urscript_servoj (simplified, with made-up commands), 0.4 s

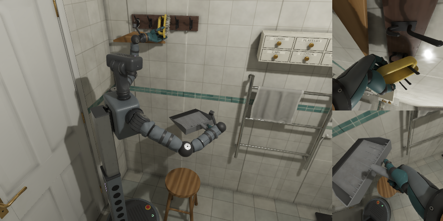R joints 53 47 -41 70 97 -80 16, 488 -196 1052, -45 60 -67, 89 25 -37, 0, tips 64 96 80, 22 41 79, 5 38 65, -10 38 59, -24 37 54. L joints 95 46 -14 88 45 -81 141, 515 341 1617, 79 -44 44, -62 -60 51, 54, tips 14 -12 124, 21 -80 125, 4 -81 125, -13 -79 122, -28 -87 110. Torso joints 848. Camera -278 -1067 1939, 42 74 -52, 87 -50 -1
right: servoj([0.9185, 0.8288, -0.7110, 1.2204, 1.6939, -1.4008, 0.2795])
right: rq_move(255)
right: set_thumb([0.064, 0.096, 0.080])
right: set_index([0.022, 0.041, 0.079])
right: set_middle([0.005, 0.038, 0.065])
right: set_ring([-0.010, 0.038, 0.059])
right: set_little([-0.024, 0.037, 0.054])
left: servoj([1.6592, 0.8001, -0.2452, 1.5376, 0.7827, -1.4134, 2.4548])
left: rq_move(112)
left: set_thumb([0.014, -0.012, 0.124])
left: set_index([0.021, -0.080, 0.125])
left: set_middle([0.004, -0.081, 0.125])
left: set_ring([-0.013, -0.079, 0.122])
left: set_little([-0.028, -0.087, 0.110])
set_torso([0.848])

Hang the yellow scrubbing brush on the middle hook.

right: servoj([0.9146, 0.8293, -0.7063, 1.2167, 1.7026, -1.3991, 0.2726])
right: set_thumb([0.064, 0.096, 0.081])
right: set_index([0.022, 0.040, 0.075])
right: set_middle([0.005, 0.041, 0.061])
right: set_ring([-0.011, 0.037, 0.058])
right: set_little([-0.024, 0.037, 0.055])
left: servoj([1.6578, 0.8011, -0.2452, 1.5398, 0.7831, -1.4145, 2.4543])
left: rq_move(106)
left: set_thumb([0.014, -0.011, 0.124])
left: set_index([0.021, -0.081, 0.125])
left: set_middle([0.004, -0.082, 0.125])
left: set_ring([-0.013, -0.080, 0.122])
left: set_little([-0.028, -0.088, 0.110])
